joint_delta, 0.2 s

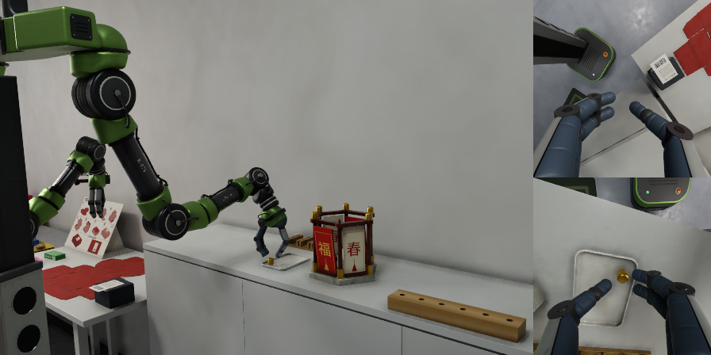R joints 19 19 88 -33 -92 -117, 549 -438 44, -1 8 -100, -3 100 8, 28, tips 0 -23 146, 12 22 146, -12 22 146. L joints -13 2 132 -24 -106 -151, 437 178 160, -9 -2 -100, 87 49 -9, 19, tips 0 19 145, 12 -18 147, -12 -18 146. Torso joints 811. Base. Camera -868 -1120 509, 89 43 -14, 43 -90 -3

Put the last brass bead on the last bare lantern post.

R499495477500524516501i500500501m500500501 L500500500500500500501t500500500i500500499m500500500 B500500500
